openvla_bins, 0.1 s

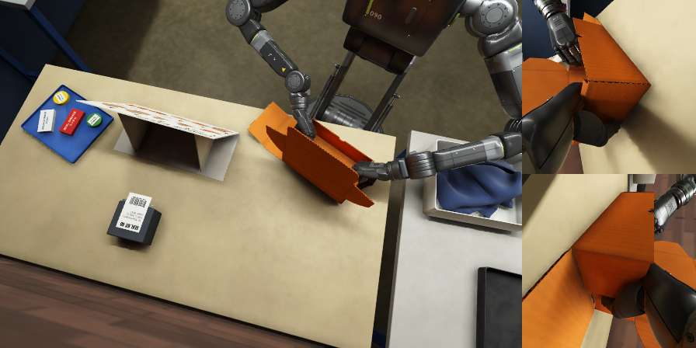R 116 -87 1067, -47 79 39, 78 58 -21, 0, tips 13 40 123, 21 52 125, 5 51 124, -12 50 120, -27 51 109. L 307 43 1025, -36 70 62, 78 59 -21, 4, tips 20 -38 123, 22 -57 124, 4 -58 124, -12 -58 122, -28 -58 109. Base. Camera 1818, -2 -32 -95

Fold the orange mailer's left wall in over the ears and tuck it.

128 128 128 128 128 128 0 128 128 128 128 128 128 128 128 128 128 128 128 128 128 128 128 129 131 128 128 128 0 127 130 129 128 127 129 128 127 129 128 127 129 128 128 128 128 128 128
